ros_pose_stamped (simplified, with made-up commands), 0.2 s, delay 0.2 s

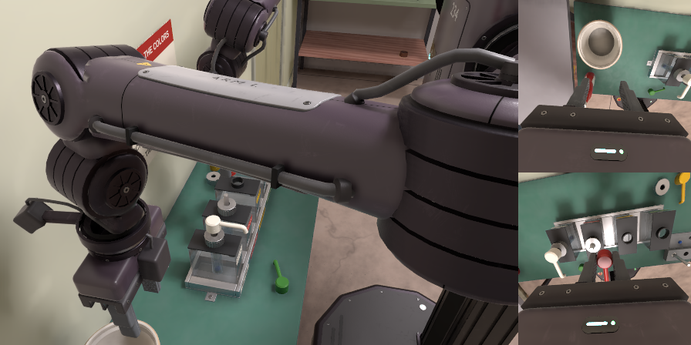R 471 58 942, 0 0 -100, -6 -100 0, 25. L 484 407 993, 0 0 -100, 0 -100 0, 51. Base. Camera 285 657 1434, 16 -76 -63, -98 -21 0
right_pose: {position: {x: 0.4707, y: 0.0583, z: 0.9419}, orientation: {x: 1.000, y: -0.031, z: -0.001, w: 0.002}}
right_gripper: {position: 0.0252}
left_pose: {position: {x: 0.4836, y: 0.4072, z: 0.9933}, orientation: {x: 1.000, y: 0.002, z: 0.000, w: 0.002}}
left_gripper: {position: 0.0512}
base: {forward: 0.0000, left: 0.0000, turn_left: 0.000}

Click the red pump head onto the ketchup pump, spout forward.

right_pose: {position: {x: 0.4701, y: 0.0855, z: 0.9226}, orientation: {x: 1.000, y: -0.011, z: 0.000, w: -0.001}}
right_gripper: {position: 0.0008}
left_pose: {position: {x: 0.4841, y: 0.4065, z: 0.9933}, orientation: {x: 1.000, y: 0.002, z: 0.000, w: 0.001}}
